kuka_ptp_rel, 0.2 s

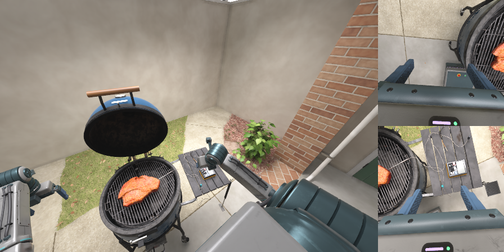R joints -5 37 133 23 -100 41, 444 -379 290, 43 -15 -89, -34 -94 0, 80. L joints 43 9 63 7 -106 -4, 713 336 233, 0 0 -100, 0 -100 0, 110. Torso joints 928. Camera 126 -50 870, 67 -46 -58, -56 -83 0

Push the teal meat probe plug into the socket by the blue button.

R: PTP_REL {A1 -0.39, A2 -0.38, A3 -0.31, A4 -0.49, A5 0.55, A6 -0.33}
L: PTP_REL {A1 -0.24, A2 -0.04, A3 -0.22, A4 -0.02, A5 0.47, A6 0.00}
SET_torso({t1 -17.7})
